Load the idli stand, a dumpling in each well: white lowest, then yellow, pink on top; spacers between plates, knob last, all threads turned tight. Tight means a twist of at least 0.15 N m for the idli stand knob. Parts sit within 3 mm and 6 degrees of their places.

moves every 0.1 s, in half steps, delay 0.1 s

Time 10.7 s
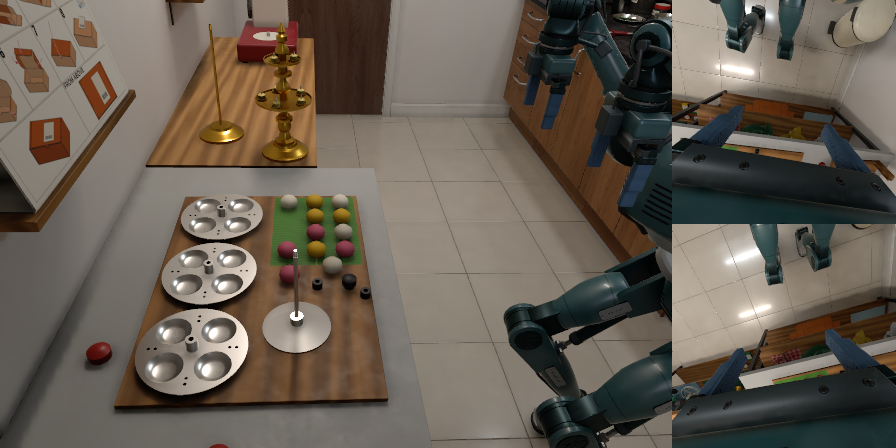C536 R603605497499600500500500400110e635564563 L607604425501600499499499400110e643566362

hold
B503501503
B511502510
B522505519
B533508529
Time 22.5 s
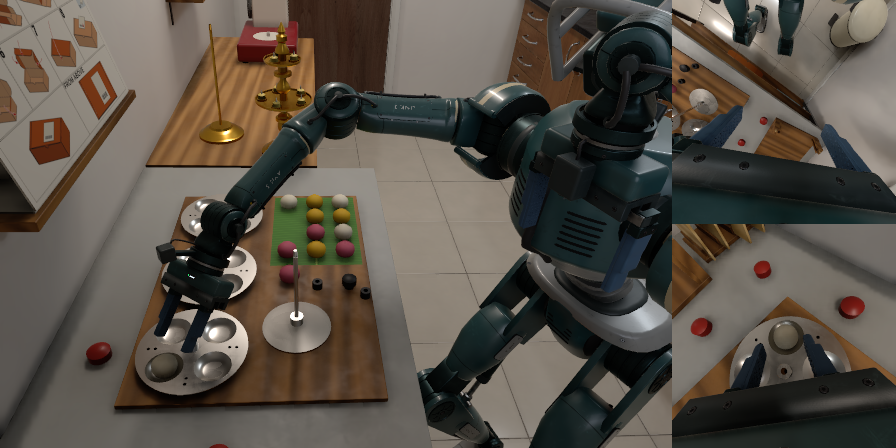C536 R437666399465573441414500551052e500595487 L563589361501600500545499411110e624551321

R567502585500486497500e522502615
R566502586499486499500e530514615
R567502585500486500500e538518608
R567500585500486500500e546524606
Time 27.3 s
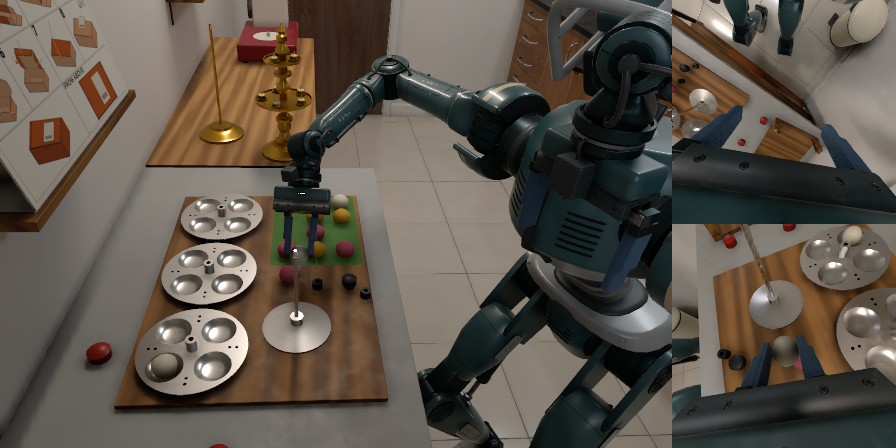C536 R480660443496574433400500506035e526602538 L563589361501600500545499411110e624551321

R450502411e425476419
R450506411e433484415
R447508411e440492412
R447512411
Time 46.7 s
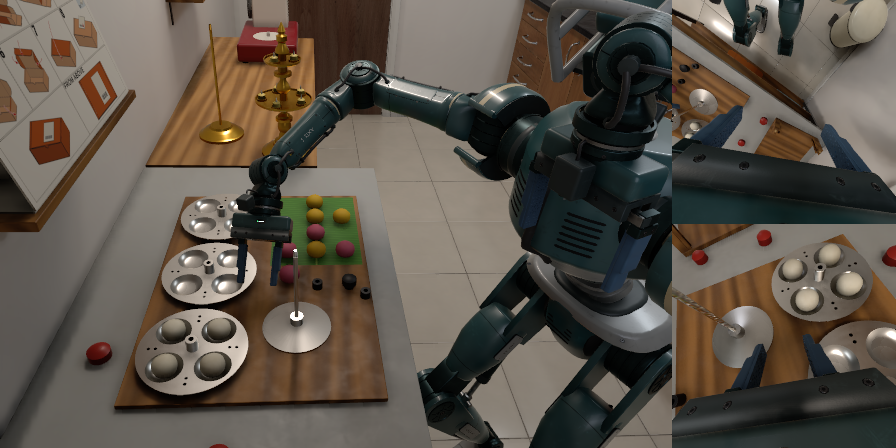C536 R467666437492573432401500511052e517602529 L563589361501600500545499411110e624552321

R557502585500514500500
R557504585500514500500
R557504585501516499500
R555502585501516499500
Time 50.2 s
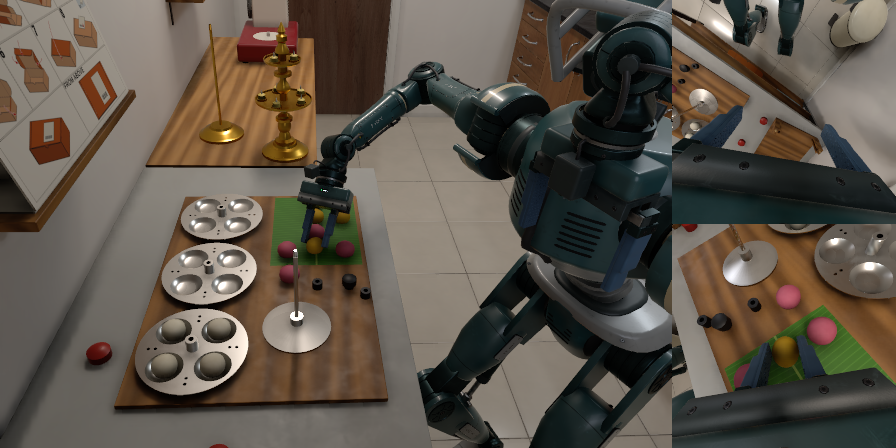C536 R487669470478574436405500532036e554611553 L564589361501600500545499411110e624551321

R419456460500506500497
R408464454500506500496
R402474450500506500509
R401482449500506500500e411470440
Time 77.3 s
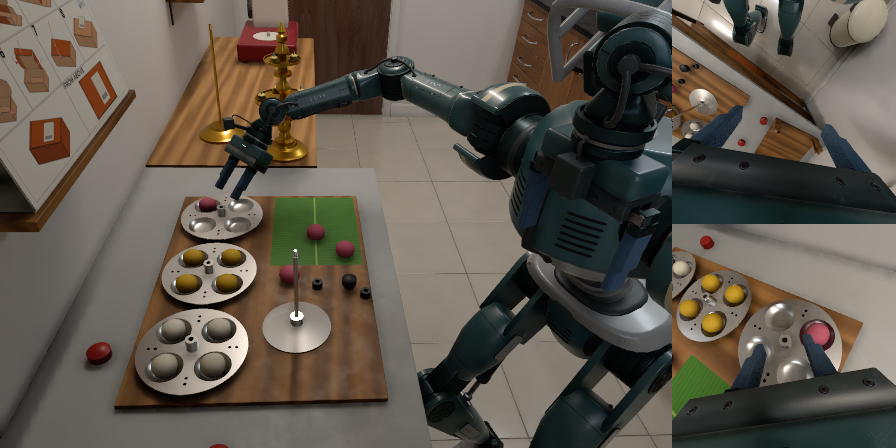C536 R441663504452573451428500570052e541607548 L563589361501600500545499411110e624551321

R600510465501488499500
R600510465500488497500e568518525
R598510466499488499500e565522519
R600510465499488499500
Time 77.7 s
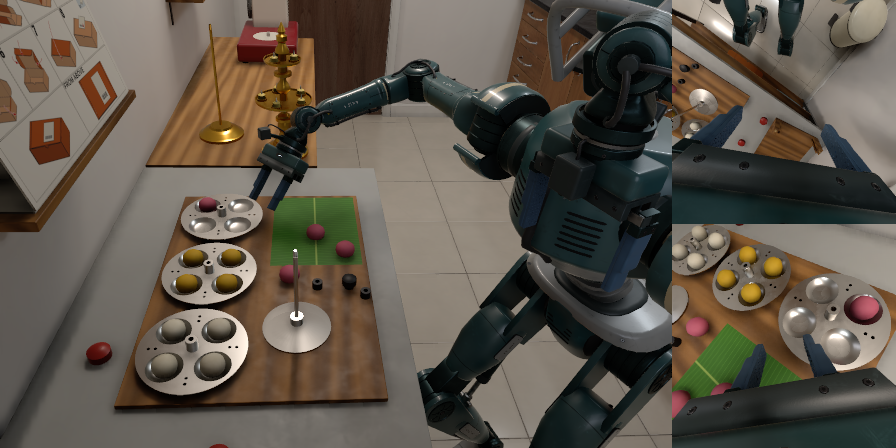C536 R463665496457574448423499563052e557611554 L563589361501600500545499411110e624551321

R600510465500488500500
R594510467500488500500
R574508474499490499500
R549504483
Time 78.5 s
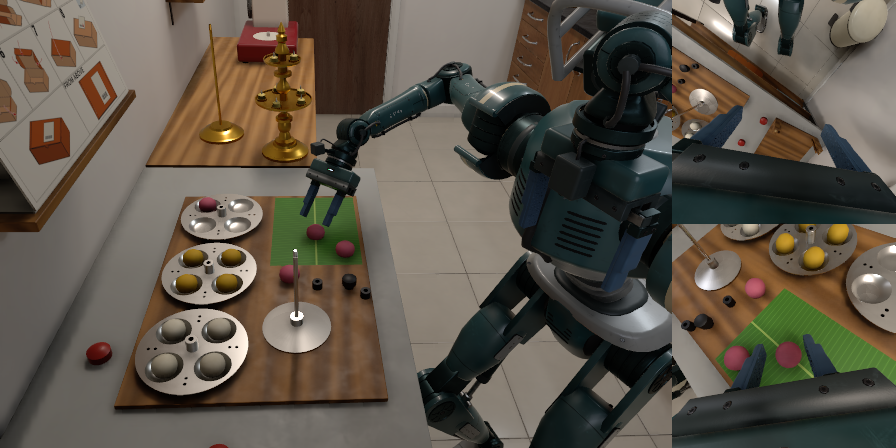C536 R488668487462574444417500556052e572612557 L563589361501600500545499411110e624551321

R500500500
R500504500
R500516500e500508500
R499526501
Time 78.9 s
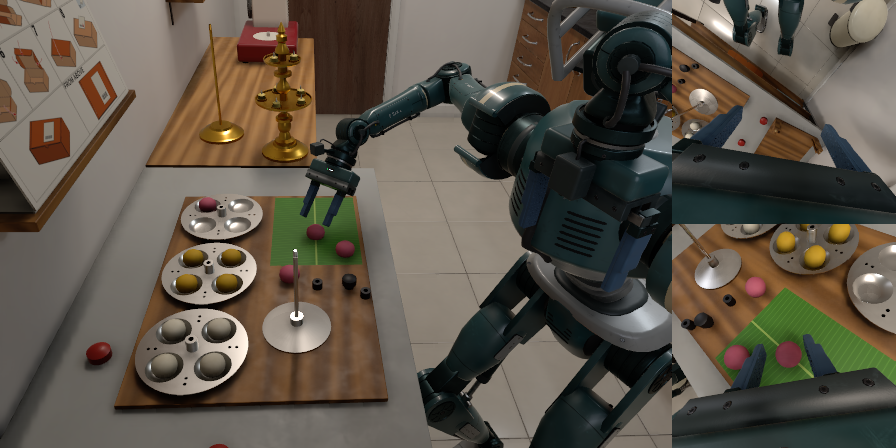C536 R488668487463574444417499555052e572612557 L564589361501600500545499411110e624551321

R499532501
R500532500
R500520500
R500506500499500501500
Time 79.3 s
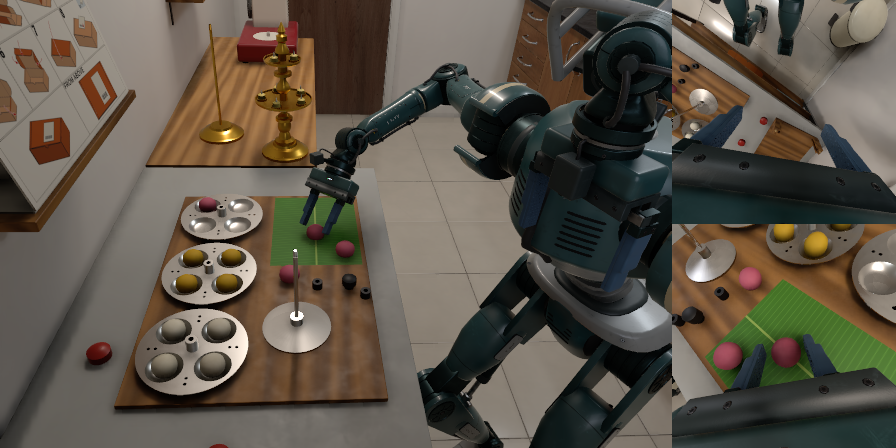C536 R488675487463574444417500555052e570612556 L563589361501600500545499411110e624551321

hold
R500498500500500500500
hold
R501500499500500500482
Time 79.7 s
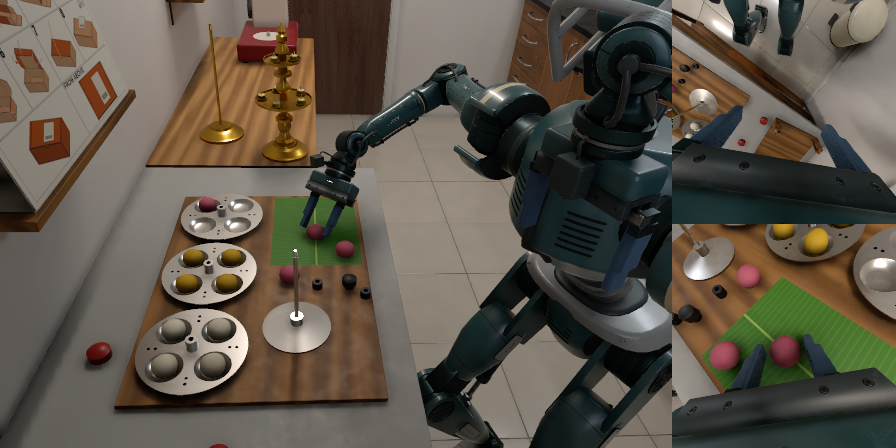C536 R488675487462573444417499555052e570612557 L563589361501600500545499411110e624551321

hold
hold
hold
R499498501
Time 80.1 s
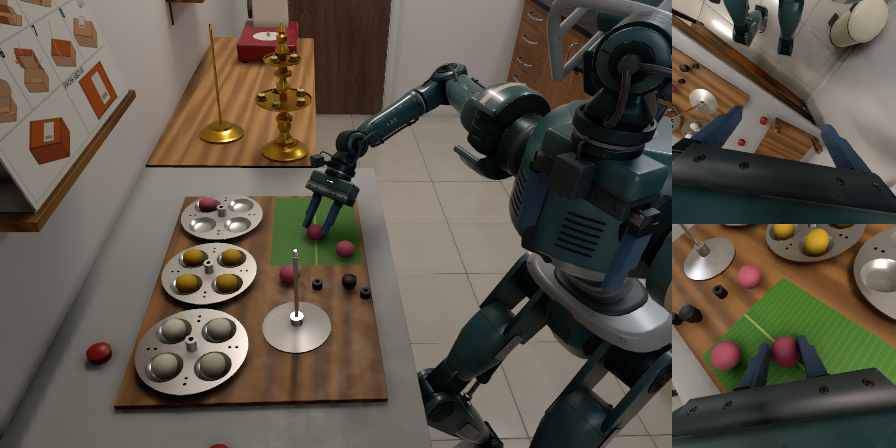C536 R488675487462573444417499555038e570612557 L563589361501600500545499411110e624551321

R496484501
R487470501
R459466502500502500500
R426470504500504500500
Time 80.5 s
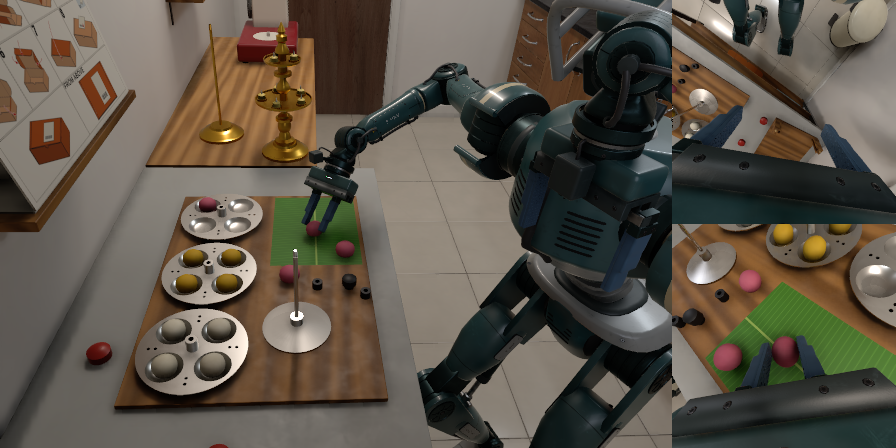C536 R486671488462573444417500555035e568612556 L564589361501600500545499411110e624551321

R408484505500506500500
R402494504500506500500
R399500504500506500500
R398502505500506500500
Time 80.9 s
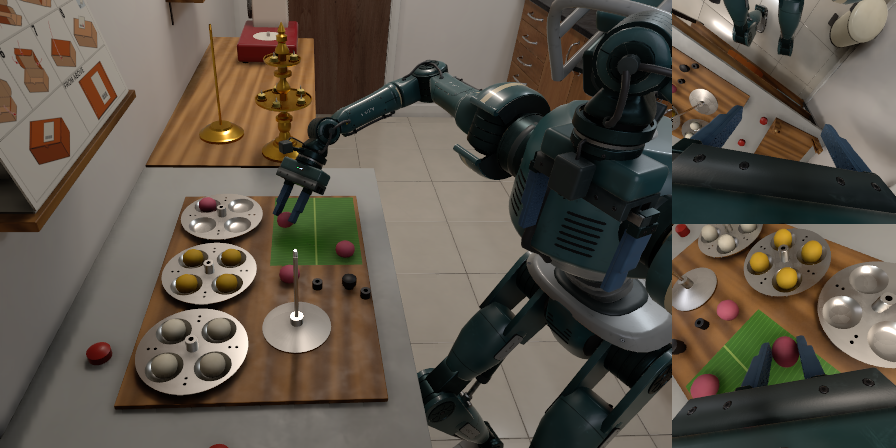C536 R465667489460573445419500559035e550609552 L563589361501600500545499411110e624551321

R398500505501506501500
R399500507501506501500
R399502507500508500500
R399504507500508500500e423486443
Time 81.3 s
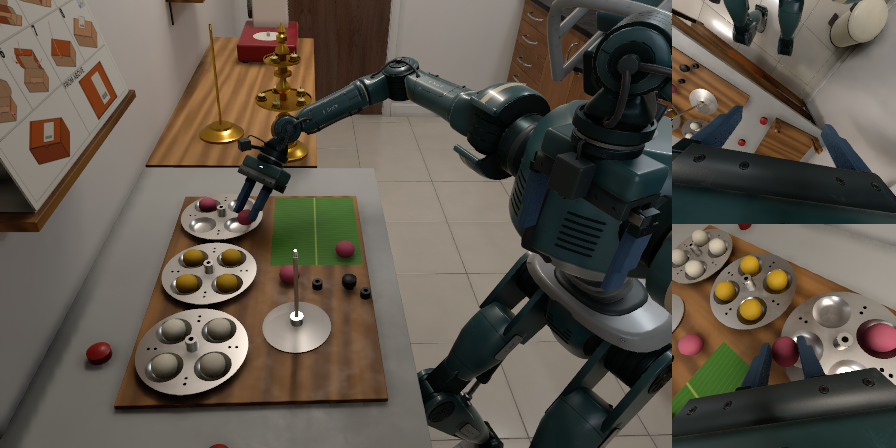C536 R443667490458573446422500562035e531605542 L564589361501600500545499411110e624551321

R406510506501506501500e427494433
R417518507501504501500e434504435
R449528506501504501500
R479532503
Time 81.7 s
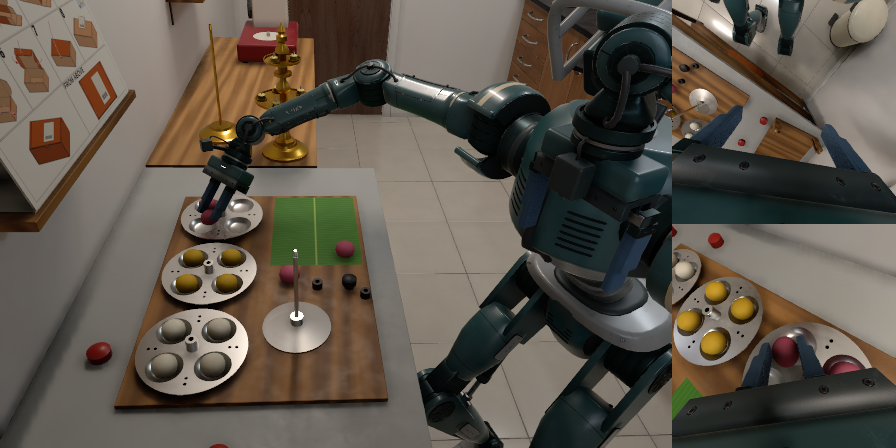C536 R424670490456573448424501565035e518606530 L563589361501600500545499411110e624551321

R494522502
hold
hold
hold
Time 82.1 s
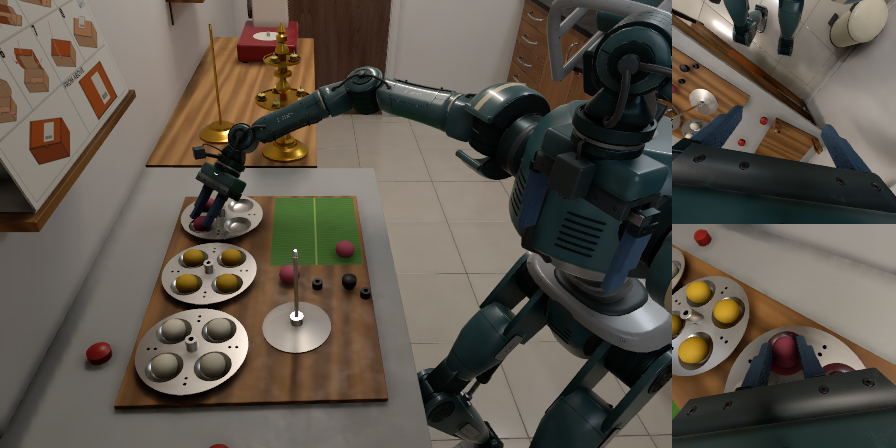C536 R422673491455573448424500566035e517607528 L563589361501600500545499411110e624551321

R500500500500500500517
hold
hold
hold
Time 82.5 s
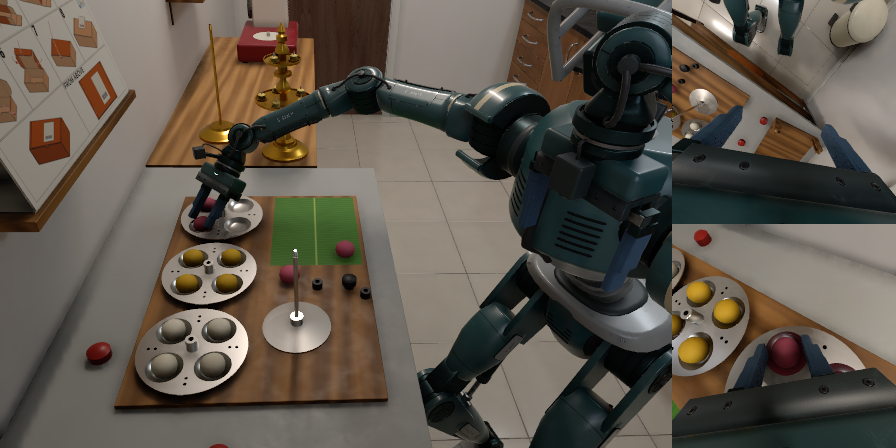C536 R422673491455573448424500566052e517607528 L563589361501600500545499411110e624551321

R501498501
R506480498
R515464490
R541464468500498500500
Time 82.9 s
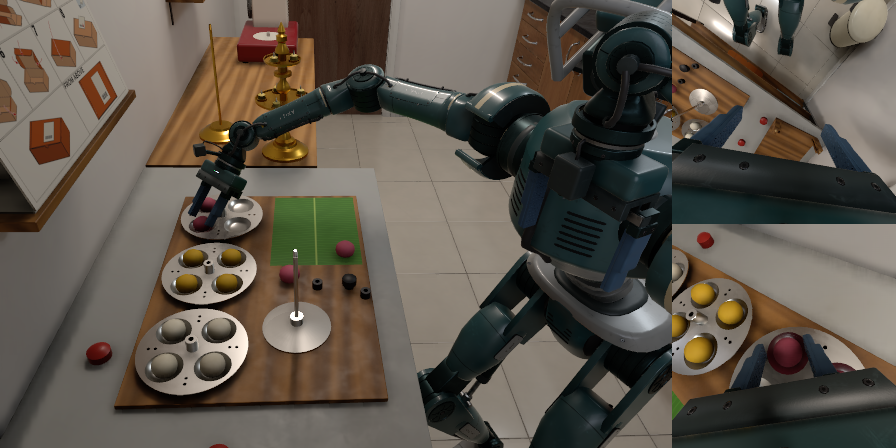C536 R424669490455573448424500566052e518605531 L563589361501600500545499411110e624551321

R570474446499494499500
R583488437499494499500
R589498434500494500500
R590502433500492500500
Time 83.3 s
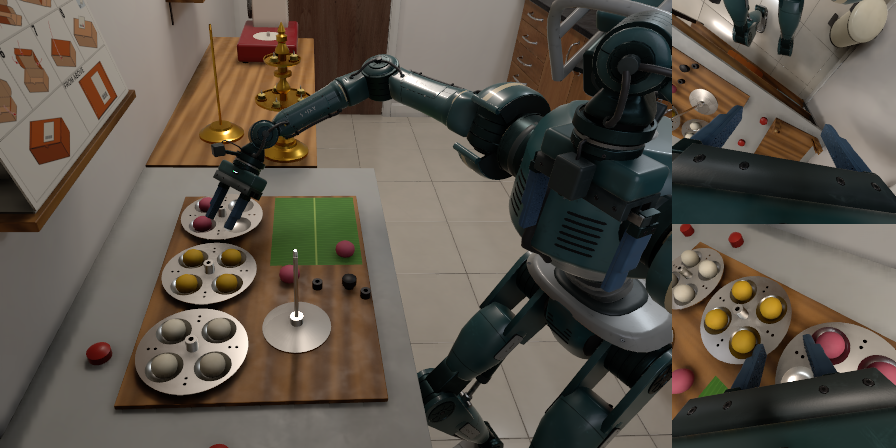C536 R441666477457573447422500563052e528603539 L563589361501600500545499411110e624551321

R592502432500492500500
R590502433499494499500
R589502434499494499500
R590504433500494500500
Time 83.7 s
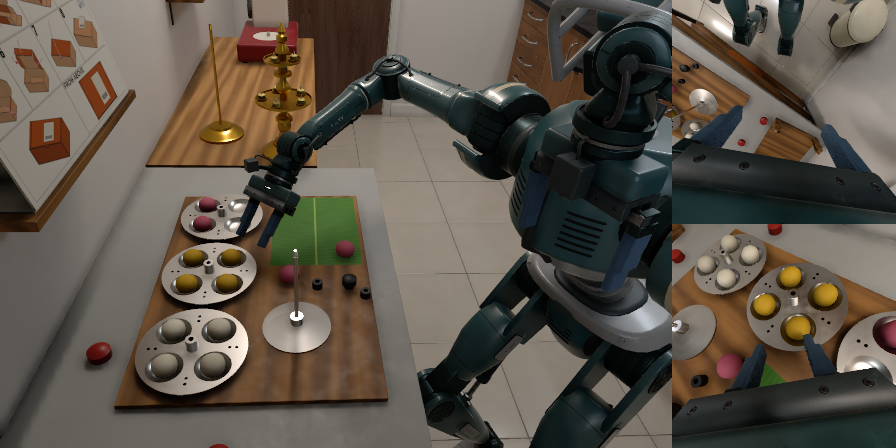C536 R460667462460573445419500559052e533605544 L563589361501600500545499411110e624551321

R586504434500494500500
R568502447500494497500
R546502464
R525502483500498500500
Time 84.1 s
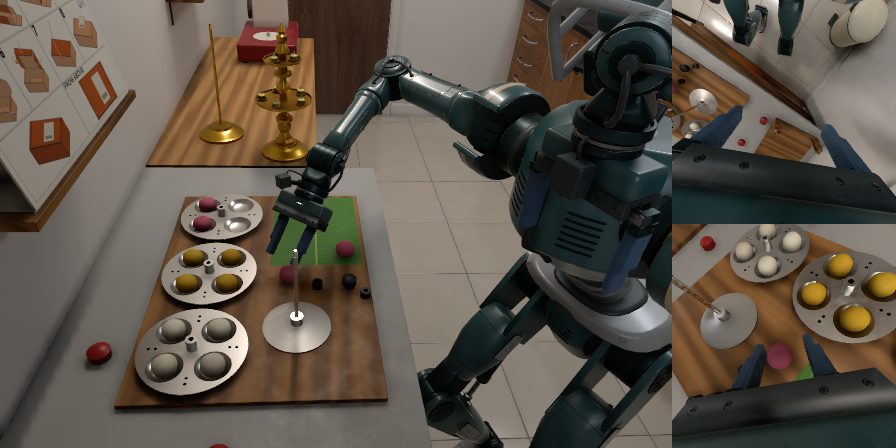C536 R475667451462574444417500556052e533605543 L563589361501600500545499411110e624551321

hold
hold
hold
hold
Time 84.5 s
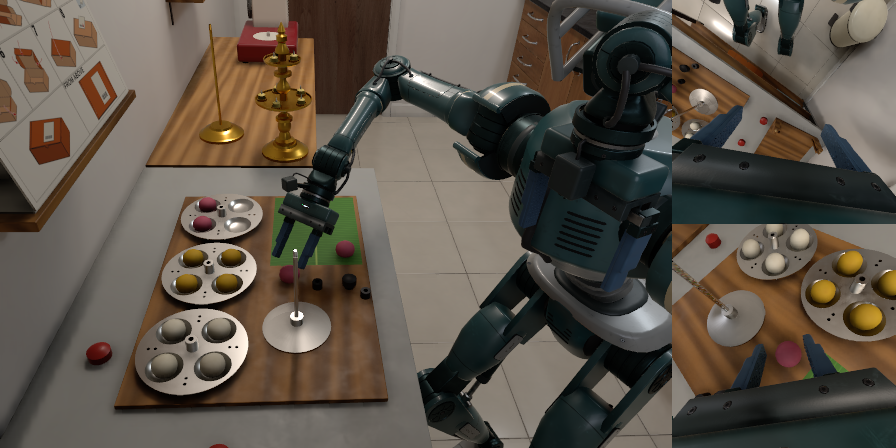C536 R476667450462574444417499556052e533605543 L563589361501600500545499411110e624551321

R499514499
R499528499
R500534500
R500530500
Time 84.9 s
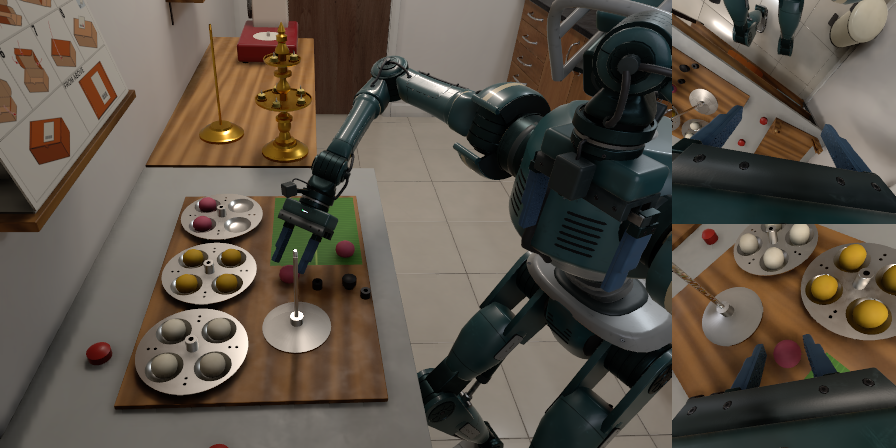C536 R476672450462574444417499556052e531605542 L563589361501600500545499411110e624551321

R500520500
hold
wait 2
R500500500500500500482
hold
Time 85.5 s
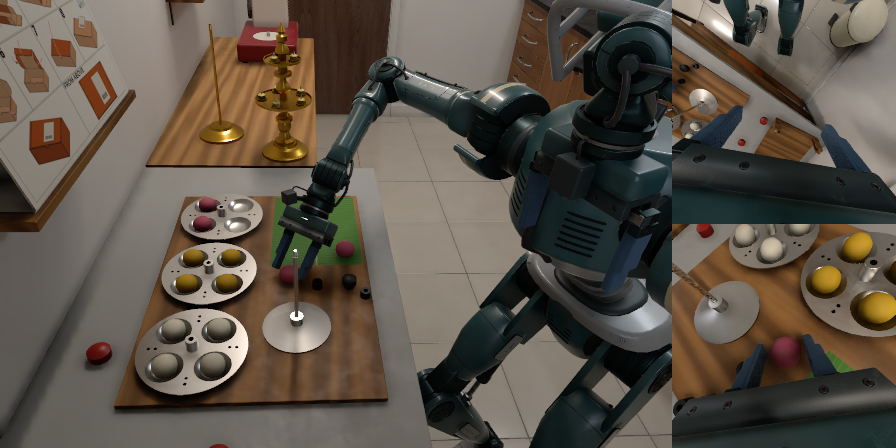C536 R476675450462574444417499556052e530605542 L563589361501600500545499411110e624551321

hold
hold
hold
hold
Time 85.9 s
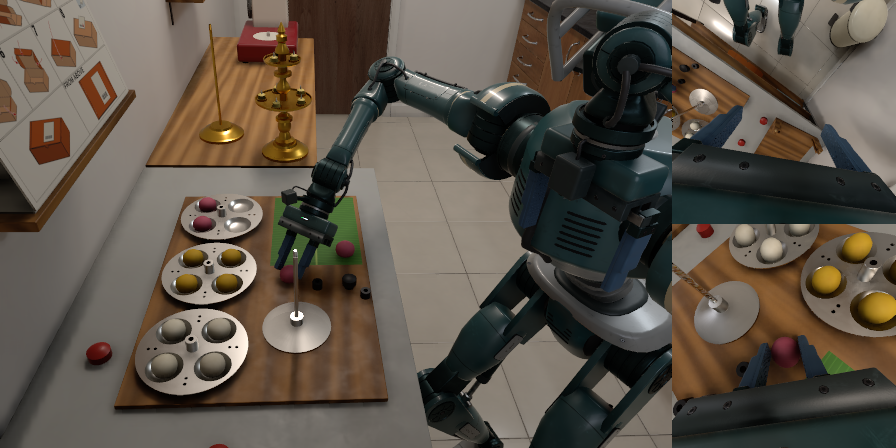C536 R476675450462574444417499556037e530605542 L563589361501600500545499411110e624551321

R500490503
R497472505
R486464526
R466468558
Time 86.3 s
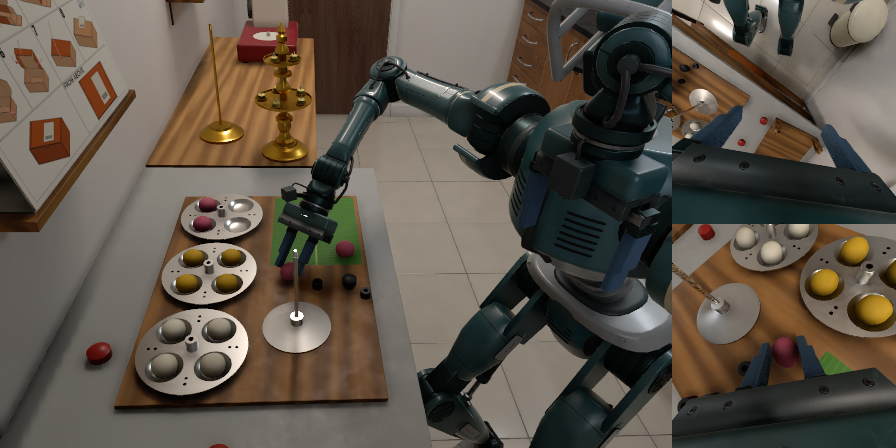C536 R475671451462574444417499555035e533605544 L563589361501600500545499411110e624551321

R451480581
R448492589
R448498592
R446500593
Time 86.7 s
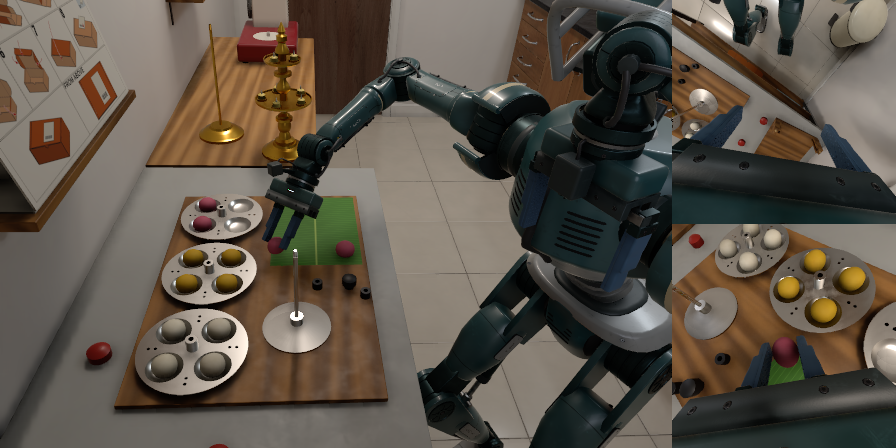C536 R465667469462574444417500556035e541607548 L563589361501600500545499411110e624551321

R446502593
R448500592
R446500593
R445502592
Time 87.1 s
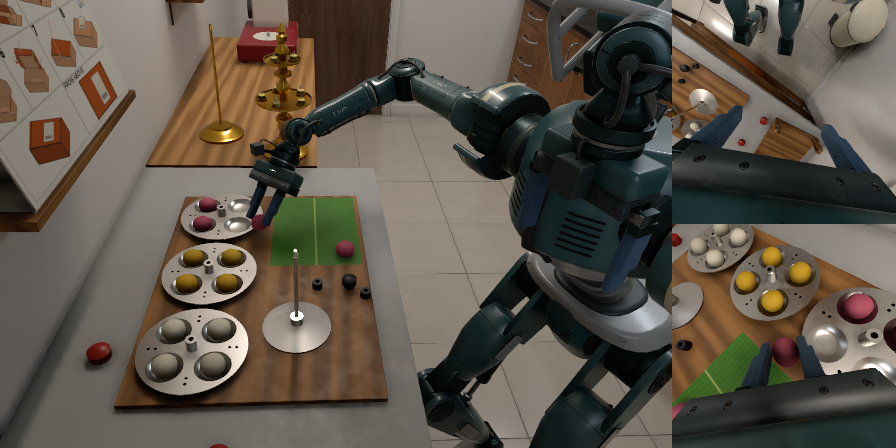C536 R454667490462573443417500555035e541607548 L563589361501600500545499411110e624551321

R447506590
R450510585
R462520566
R479532537
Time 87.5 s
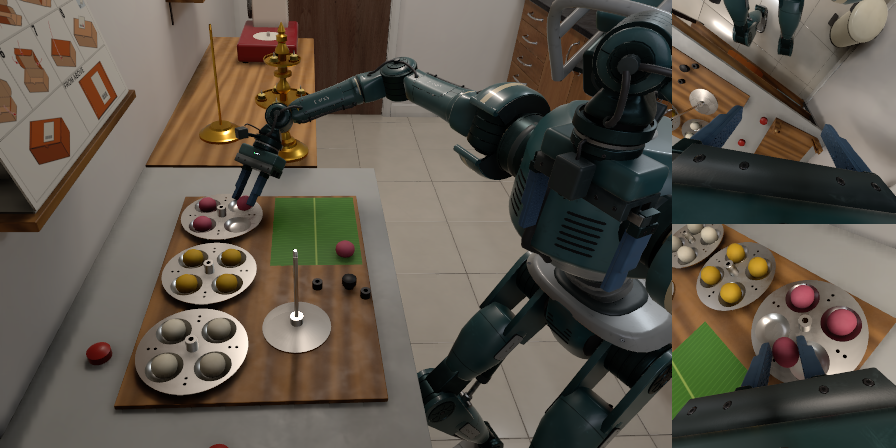C536 R443668509462573443416500555035e534606544 L563589361501600500545499411110e624551321

R492530515
R498514504
hold
R499500499
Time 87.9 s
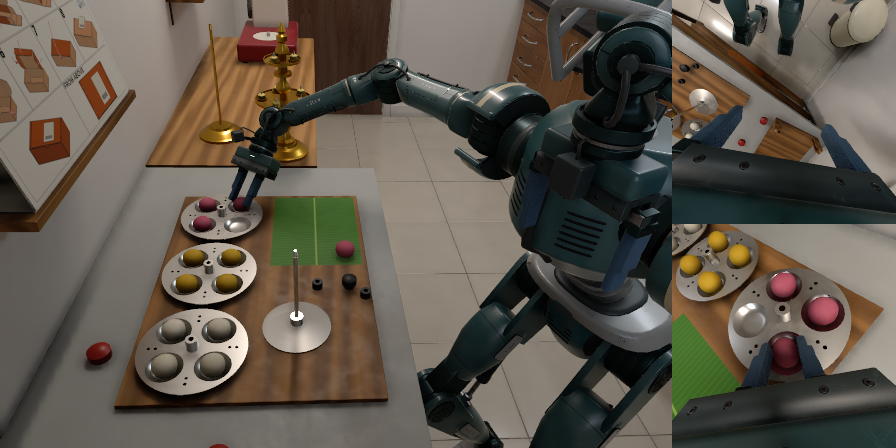C536 R441673512462573443416500555035e532606543 L563589361501600500545499411110e624551321

hold
R500500500
R500500500500500500517
hold
